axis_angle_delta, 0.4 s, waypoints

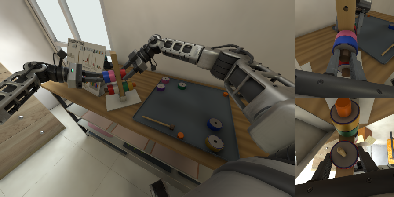R 591 -100 171, 18 76 -62, -97 3 -25, 56. L 596 15 171, 5 -94 -34, -97 4 -24, 22. Base. Head -23 42. Camera 117 -32 415, 69 -29 -67, -39 -92 0

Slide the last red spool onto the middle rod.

right position: 0.0 0.0 0.0; rotation: 0.50 0.11 -0.86 0.1; gripper: 7.2
left position: 0.0 0.0 0.0; rotation: -0.99 -0.04 0.16 0.1; gripper: 0.0
base: 0.0 0.0 0.0
